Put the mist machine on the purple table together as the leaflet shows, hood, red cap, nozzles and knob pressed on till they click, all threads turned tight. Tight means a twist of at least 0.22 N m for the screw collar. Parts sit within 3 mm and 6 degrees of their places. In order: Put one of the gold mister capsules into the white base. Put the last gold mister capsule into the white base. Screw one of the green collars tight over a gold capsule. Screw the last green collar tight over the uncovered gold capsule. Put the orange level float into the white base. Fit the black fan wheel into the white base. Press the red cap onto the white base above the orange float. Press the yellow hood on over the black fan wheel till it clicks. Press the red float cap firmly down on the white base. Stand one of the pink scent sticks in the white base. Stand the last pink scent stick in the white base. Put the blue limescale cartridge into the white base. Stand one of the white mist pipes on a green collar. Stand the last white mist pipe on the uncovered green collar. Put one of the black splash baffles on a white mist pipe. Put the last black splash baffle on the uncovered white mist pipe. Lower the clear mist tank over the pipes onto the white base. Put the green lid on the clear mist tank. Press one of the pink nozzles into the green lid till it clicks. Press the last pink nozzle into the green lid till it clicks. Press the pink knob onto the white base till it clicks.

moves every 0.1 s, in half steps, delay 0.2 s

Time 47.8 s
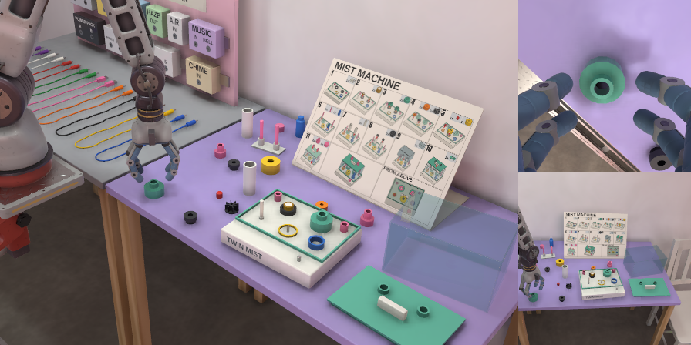C532 R448704575500600500599501516051t519467647i518534647m482534647r482467647e413553572

R498546500t500509500i500491500m500491500r500509500
R500528500t500506500i500490500m500493500r500505500
R500510500t500506500i500495500m500495500r500505500
Rt500501500r500502500
Rt500510497i500488496m500487496r500514496
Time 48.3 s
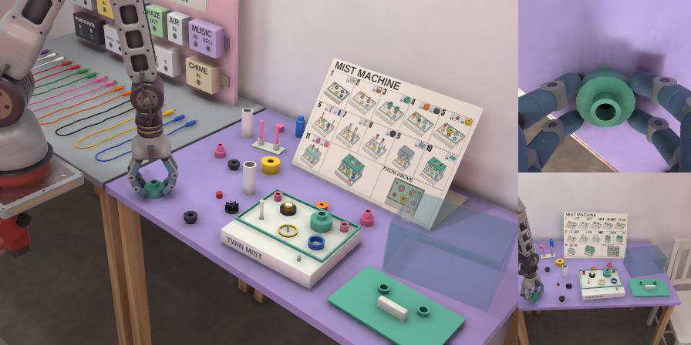C532 R447714575500600500599500515036t519474647i518527647m482527647r482473647e425560573

Rt500519493i500474490m500474490r500526490
Rt500520492i500472489m500472489r500527489
Rt500517494i500475491m500476491r500524491
R510492495500490500500t499515494i500477491m500478492r500522492
R529480490500472500500i500478492m500479493
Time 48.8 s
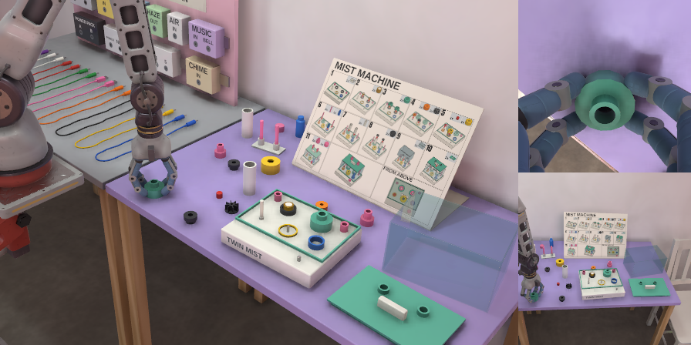C532 R447714575500600500599500515030t519478646i518524646m482523646r482477646e425560573

R555470480502450500500t499514495r500521493
R576470473500428502500t500515494i500477491m500478492r500522492
R588472466500416502500t500516494
R592474466500410500500t500518493i500474490m500474490r500526490
R592472466500410500500t499520492i500470488m500471488r500529488
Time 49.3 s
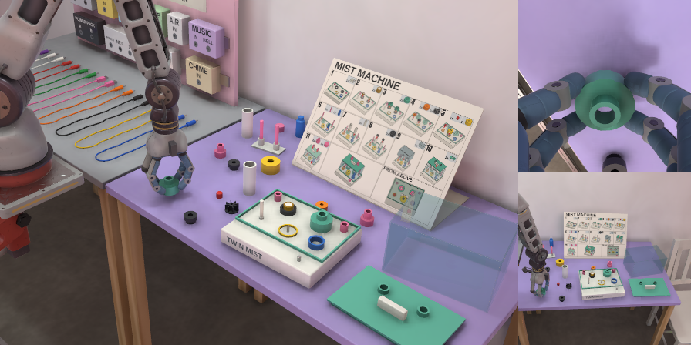C532 R459709571500600500585500552030t519478646i518524646m482523646r482477646e423558570

R594472468500410500500t499521491i500469486m500470487r500530487
R594472466500410500500
R594474466500410500500i500470487m500471487
R592472466500410498500
R592474466500408500500
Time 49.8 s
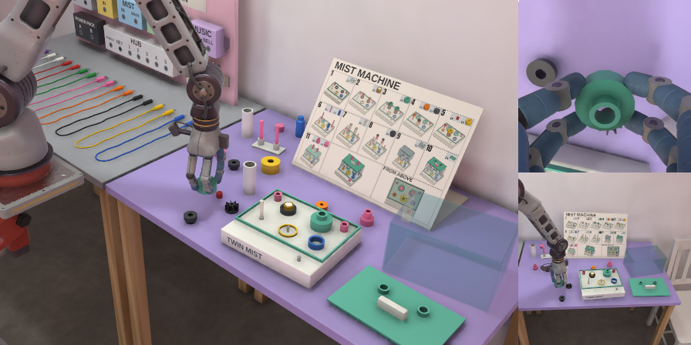C532 R482701562499600500524500597029t519478646i518523646m482523646r482477646e428561565

R592472466500408500500t499520492m500471488r500529488
R594474466500410500500
R592472466502410498500
R594474466502410498500
R592480466500414500500
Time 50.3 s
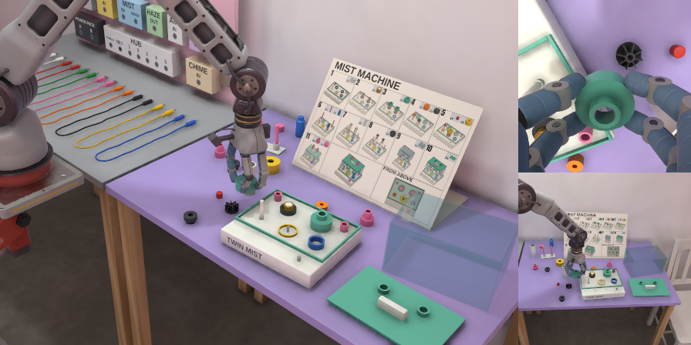C532 R506694554499600500447500585029t519478646i518523646m482523646r482477646e436568561

R592496468500420500500
R572518473500440500500
R543540483500470498500
R518540493
Rt500514495i500479492m500480493r500520493
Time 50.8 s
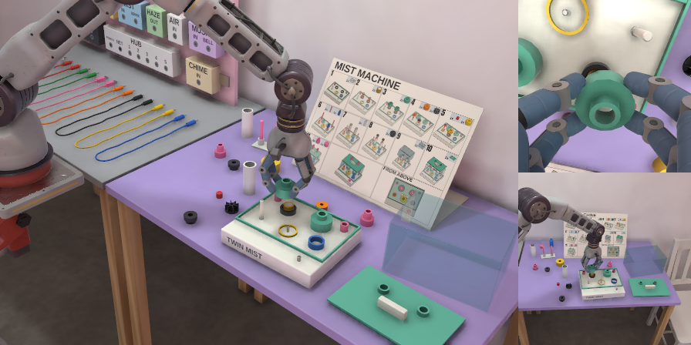C532 R527693546499600500407499536029t519478646i518523646m482523646r482477646e447579556

Rt500513495i500480493m500481493r500519493
hold
Rt499514495i500479492m500480493r500520493
R500502500500498500500t499515495i500477492m500478492r500522492
R498506500
R498510500
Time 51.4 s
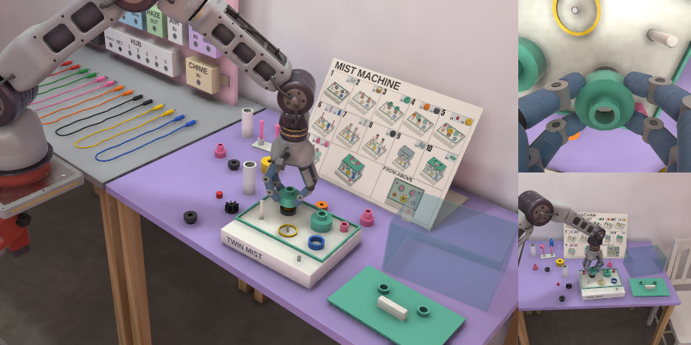C532 R528697545500600500406500535030t519478646i518524646m482523646r482477646e450583556

R498510500
R500510500
R500510500
R500510500
R500510500
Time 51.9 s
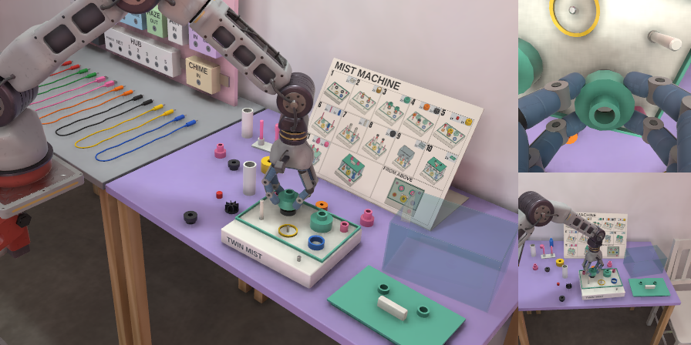C532 R528700545500600500406500534030t519477646i518523646m482523646r482477646e451584556

R500510500
Ri501478492m501479492
hold
hold
R500502500498550500500
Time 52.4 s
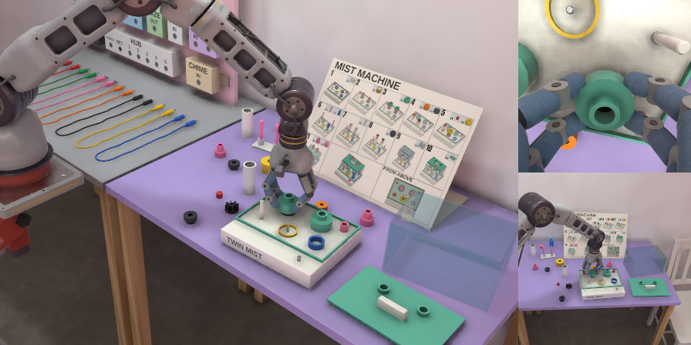C532 R528702545500600500406500534030t519477646i518524646m482523646r482477646e451585556

R500502502498598500500
R498502502498626500500
R498502502500628500500t499517494i501475490m501476491r501524491
R498502502500628500500t499520492i501472488m501473489r501528489
R498502502500628500500t499522491i501469486m501470487r501531487
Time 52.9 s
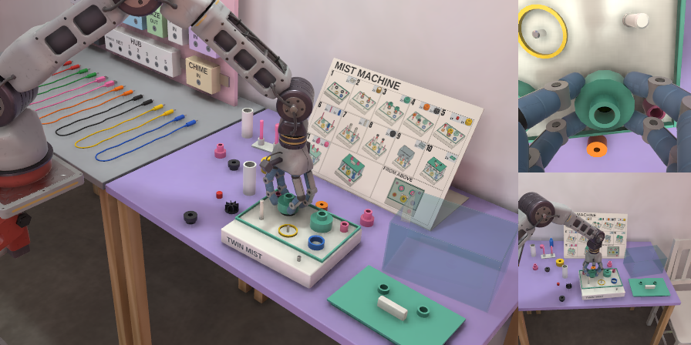C532 R528702545500600499437500578030t519477646i518523646m482523646r482477646e451585556

R500502502500628500500i501470487m501471487r501530487
R500502504500628500500i501470487m501471487r501530487
R500502504500628500500i501471487m501471487r501530487
R500502504500628500500
R500502504500628500500
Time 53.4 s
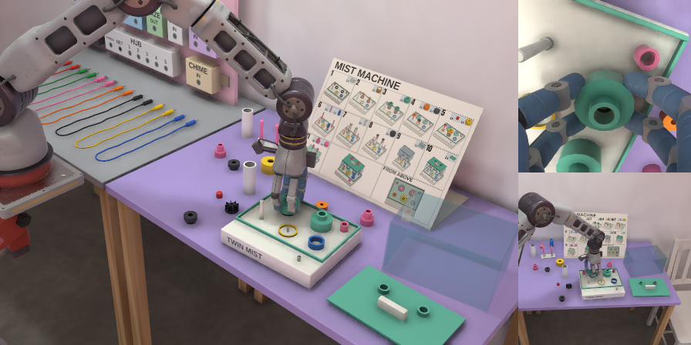C532 R528702546500600500542500591029t519477646i518523646m482522646r482477646e452585556

R500502504500628500500
R502502504500628500500
R502502504500628500500
R502502504500630500500
R502502504500630500500
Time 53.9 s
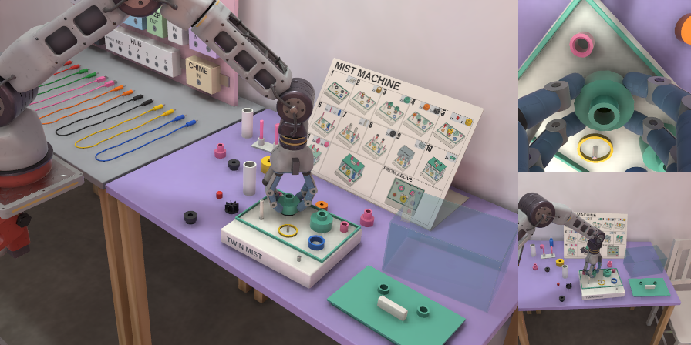C532 R528702546500600500600500502029t519477646i518523646m482522646r482477646e452585556

R502502504500628498500
R504502504500628498500
R504502504500628500500
R504502504500628500500
R504502504498628500500
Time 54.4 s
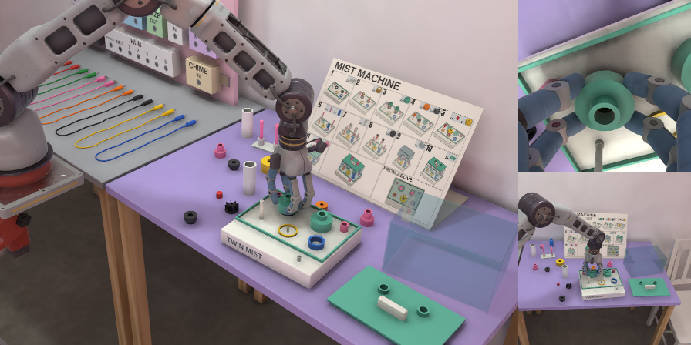C532 R528702545500600501545500411029t518478646i518523646m482523646r482477646e452585555

R504502502498628500500t500516494i500477491m500477491r500523491
R502502502500628500500t500505499i500491498m500492498r500508498
R502502500500628498500t500499500i500499500m500499500r500499500
R502502500498628498500i500499500m500499500
R500502500498620500500t500499500i500499500m500499500r500499500
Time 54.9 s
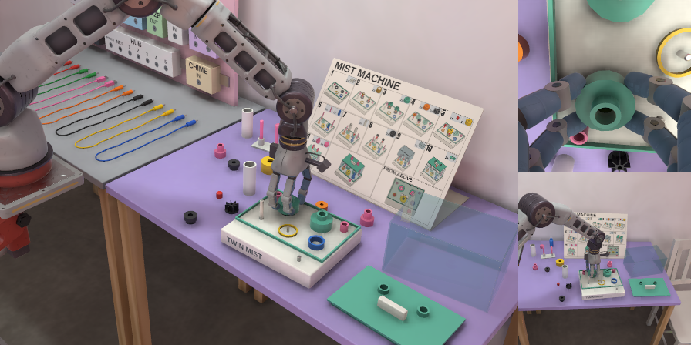C532 R528703546500600500440500420030t519478646i518524646m482524646r482477646e452585556

R500498502500580500500t500499500i500500499m500500499r500499500
R500494502500526502500t500497500i500502500m500502500r500497500
R500492502500456502500t500494500i500505500m500504500r500494500
R500494502502404500500t500494500i500505500m500505500r500495500
R500496500502378500500i500504500m500503500
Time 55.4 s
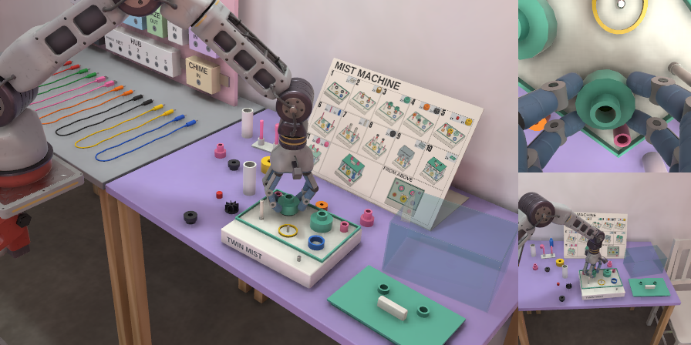C532 R528702546500600500401500486036t519475646i518526646m482526646r482474646e452585556

R500498500500372500500t500499500i500501500
R500500500500372500500
R500500500502372500500
R500500500502372500500r500500501
R500500500500372500500
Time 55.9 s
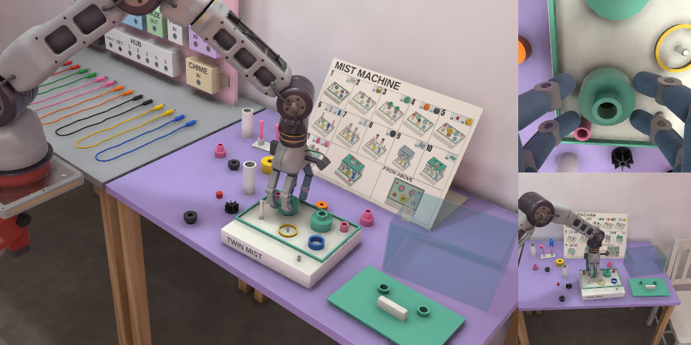C532 R528701546500600500456500410046t519469646i518531646m482530646r482470646e451584556

R500500500500372500500
R500500500500372500500
R500500500502372500500
R500500500502372502500
R500500500500372502500
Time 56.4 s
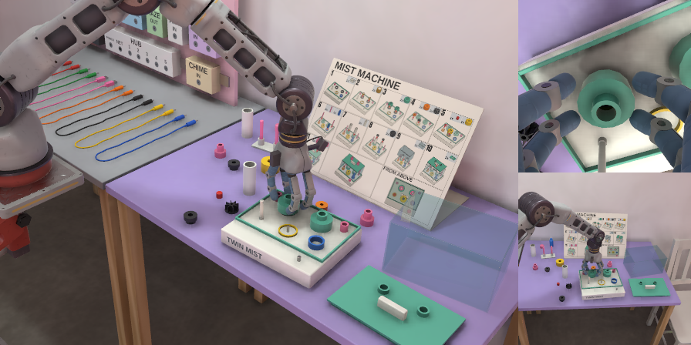C532 R528701546500600500561500421045t519469646i518531646m482530646r482469647e451584556

R500500500500372500500
R500500500502372500500
R500500498502372500500
R500500500500372500500
R500500500500372500500
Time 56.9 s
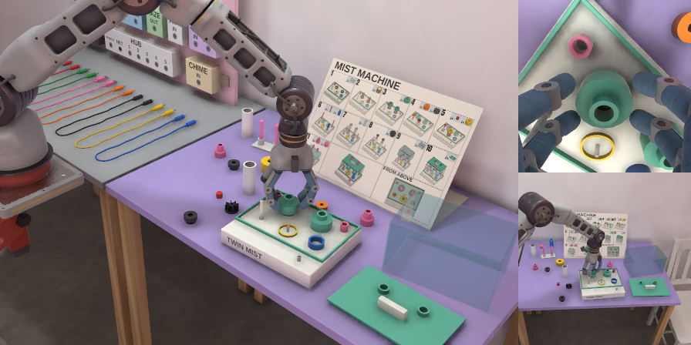C532 R528701546500600500598500521045t519469646i518531646m482530646r482469647e451584556

R502500502500372500500
R500500500500372500500
R500500500500372500500
R500500500500372502500
R500502500500372502500
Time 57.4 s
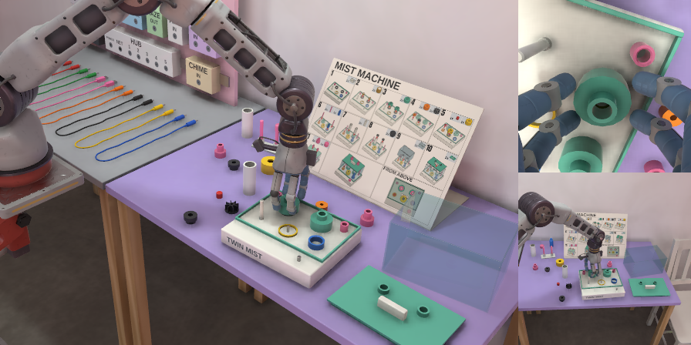C532 R528701546500600500524500597045t519469646i518531646m482530646r482469647e451584556

R500504500502372500500t500501501i500499501m500499501r500502500
R500506500502372500500t500504501i500496501m500496501r500506500
R500506500500380500500t500505500
R500504500500422500500t500506500i500495500m500495500r500506500
R500502500500468500500t500506500i500494500m500494500r500504500
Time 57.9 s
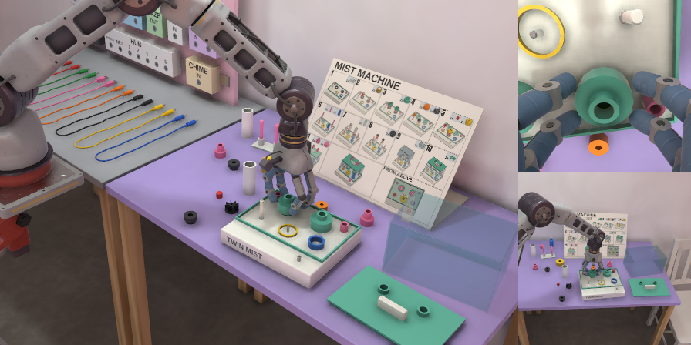C532 R528702546500600500423500564043t519470647i518530647m482529647r482471647e452585556

R500500500t500505499i500492498m500492498r500508498
Rt500512495i500481493m500482493r500519493
Rt500518492i500472488m500474489r500527488
R500500500500526500500t499514495i500479492m500481493r500521492
R500498500500574500500t499515495i500477492m500480493r500522492
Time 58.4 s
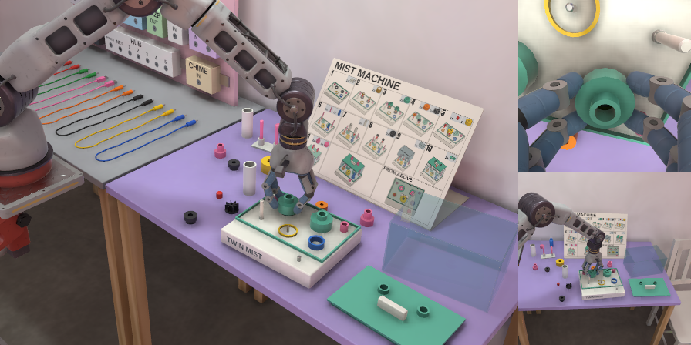C532 R528702546500600500406500534033t519476647i518525647m482523646r482477647e452585556

R500498500500612500500t499516494i500475490m500477491r500524490
R500498500500626500500t500518493i500472489m500475490r500527489
R500498500500628500500t500521492i500469487m500472488r500530487
R498498502500628500500t499523490i500466484m500469485r500533484
R498498502498628500500t499524490i500465484m500468485r500535483
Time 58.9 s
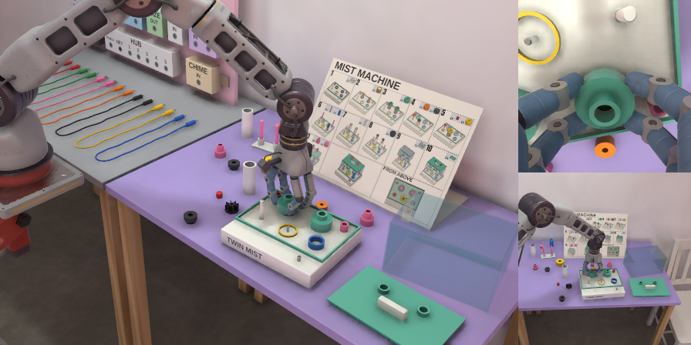C532 R528703546500600500446500584032t519477646i518524646m482522646r482478646e452585556

R498498502498628500500i500466485m500469486r500534484
R498498502500628500500i500467485m500470486r500533484
R498498502500628500500
R498498502500628500500t499522491i500468486m500471487r500532485
R498498504500628500500
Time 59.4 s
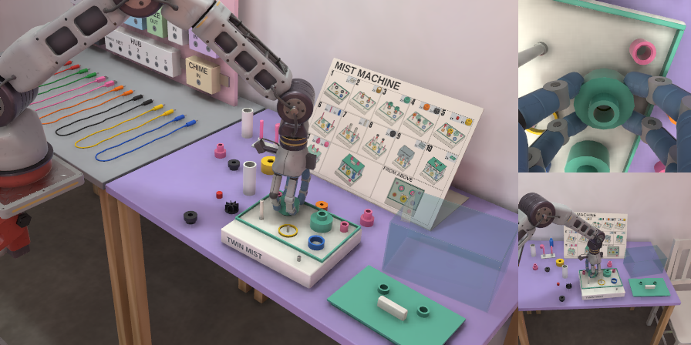C532 R528703545500600500552500585031t519477646i518523646m482521646r482478646e452585556

R500498504500630500500
R500498506500630500500
R500498506498628500500
R500498506498628500500
R502498504500628500500
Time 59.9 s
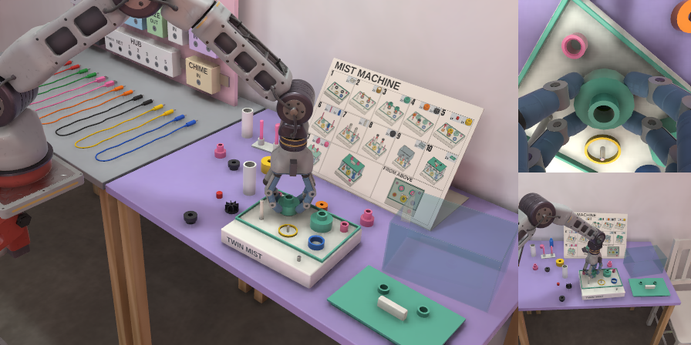C532 R528703545500600500599500490031t519477646i518523646m482521646r482478646e452585555

R502498504500628498500
R502498504498628498500
R502498506498628500500
R504498504500628500500
R504498504500628500500
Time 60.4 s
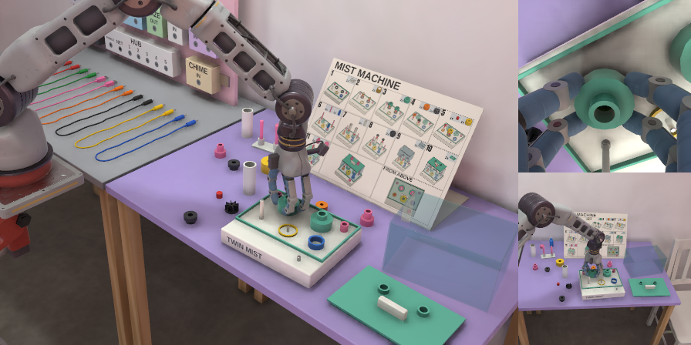C532 R528703545500600500535500406031t519477646i518524646m482522646r482478646e452585556

R504498502500628498500t500511496i500483495m500485495r500517494
R504498502498628500500t500499500i500499500m500499500r500501500
R504498502498628500500i500501500m500501500r500499500
R502500500500628500500
R502498500500602498500t500499500r500499500
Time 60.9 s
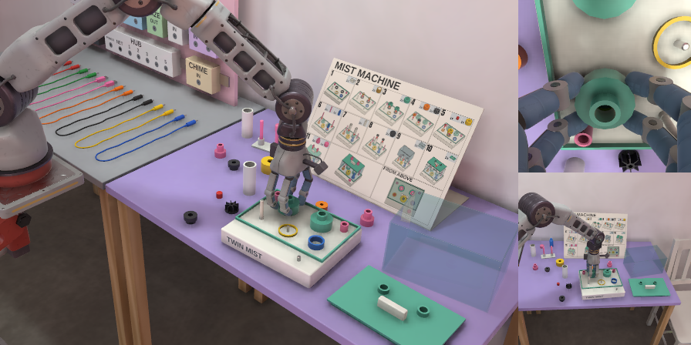C532 R528703546500600500431500428033t519476646i518525646m482523646r482477646e452585556

R500498500500554500500i500500499m500499500r500499500
R500496500500490500500t500495500i500504500m500503500r500495500
R500494500500428500500t499495500i500505500m500505500r500493500
R500494500500388500500m500506499
R500498500500374500500i500502500m500504500r500497500
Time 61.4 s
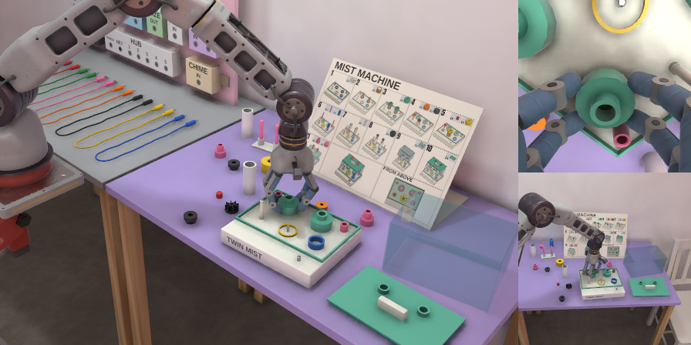C532 R528703546500600500402500482038t519473646i518527646m482526647r482475646e452585556

R500500500500372500500m500501500
R500500500500372500500
R500500500500372500500
R500500500502372500500
R500500500502372502500
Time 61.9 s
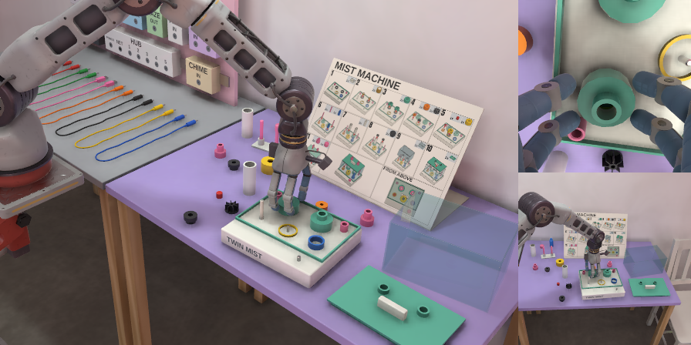C532 R528702546500600500466500406045t518469646i518531646m482531646r482469646e451585556

R500500500500372502500
R500500500500372500500
R500500500502372500500
R500500498502372500500
R500500500500372500500
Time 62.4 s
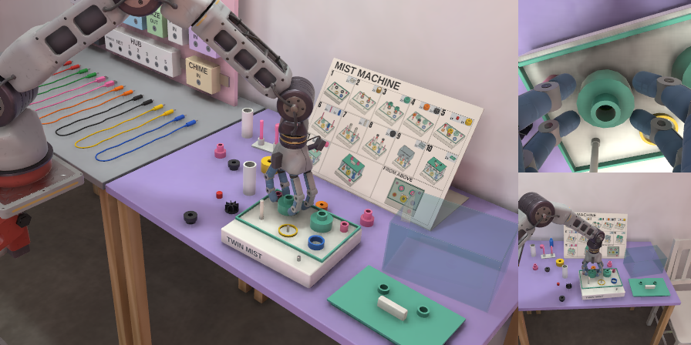C532 R528702546500600500570500428046t518469646i518531646m482530646r482469646e451585556

R500500500500372500500
R500500502500372500500
R500500500502372500500
R500500500500372500500
R500500498500372502500
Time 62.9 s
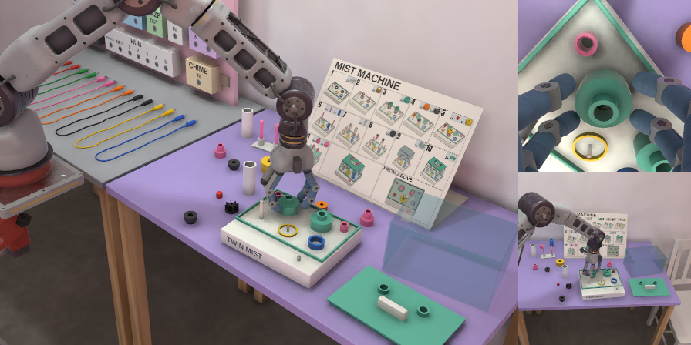C532 R528702546500600500595500531045t518469646i518531646m482530646r482469646e451585556

R500500500500372502500
R500500500500372500500
R500500500502372500500
R500500500500372500500
R500504500500372500500
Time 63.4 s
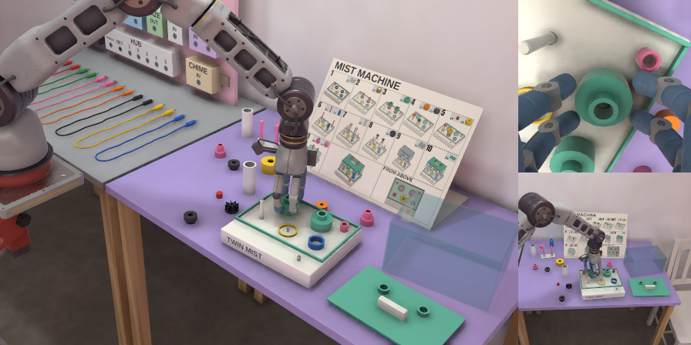C532 R528702546500600500514500599045t518469646i518531646m482530646r482469646e452585556

R500504502500372500500t500502500i500497500m500497500r500503500
R500506500500372502500t500504500i500495500m500495500r500505500
R500504500500398500500
R500504500500446500500t500504500i500496500m500496500r500504500
Rt500504500i500496500m500496500r500504500
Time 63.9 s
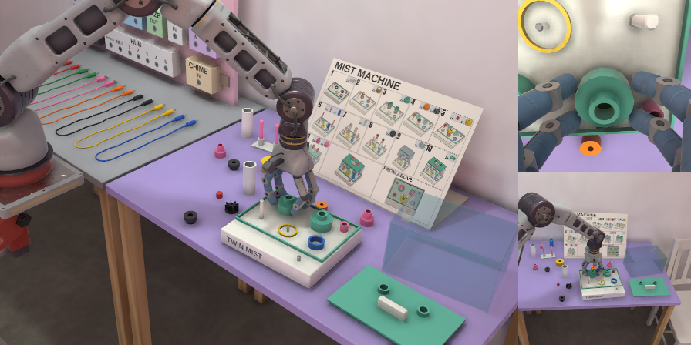C532 R528703546500600500417500556042t518471646i518529646m482528646r482471646e452585556

R500500500i500495500m500496500r500504500
Rt500504499i500492498m500492498r500507498
R500500500500508500500t500514495i500478492m500478492r500521492
R500500500500550500500t500520492i500471488m500472488r500528488
R500500500500596500500t500519493i500473489
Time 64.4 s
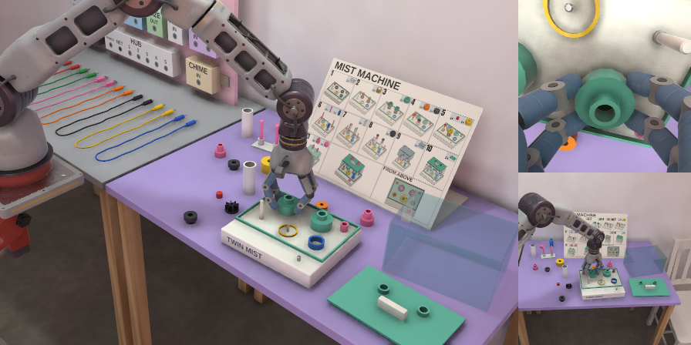C532 R528703546500600499406500534035t518475646i518525647m482524647r482476646e452585556

R500498500500622500500
R500498500500626500500t500521492i500470487m500471487r500529487
R500498500500628500500t500524491i500467485m500468485r500533485
R500498500500628500500t500526489i500464482m500464482r500536482
R498498500500628500500m500465482
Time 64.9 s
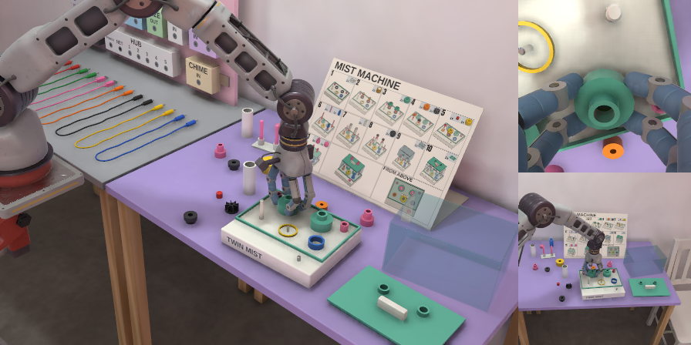C532 R528703546500600500456500590031t519476646i518523646m482522646r482477646e452586556

R498498502498628500500
R498498502498630500500i500464482
R498498502500628500500
R498498502500628500500
R498498502500628500500
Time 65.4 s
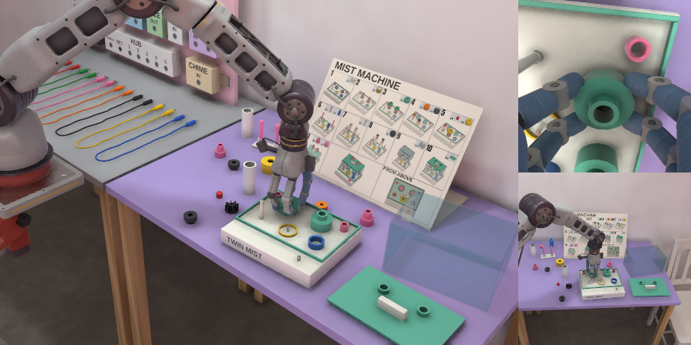C532 R528703545500600500562500579030t519476646i518523646m482521645r482477646e452586556

R500498504498628500500
R500498504498628500500
R500498504500628500500
R500498504500628498500
R500498504498628498500
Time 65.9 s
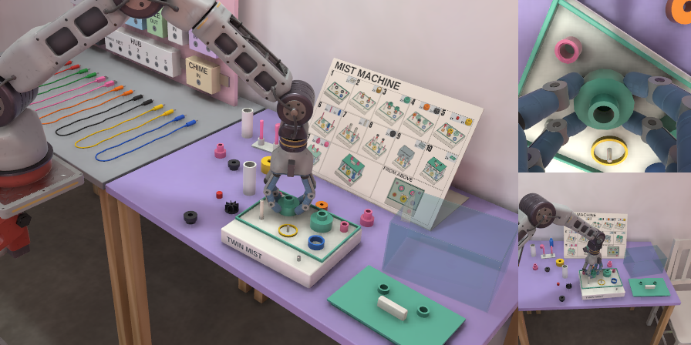C532 R528704545500600500598500479030t519477646i518523645m482521645r482477646e452586555

R502498506498628500500
R502498504500628500500
R502498504500628500500
R502498504498628500500
R504498504498628500500t499519492i501472488m501472488r501528488
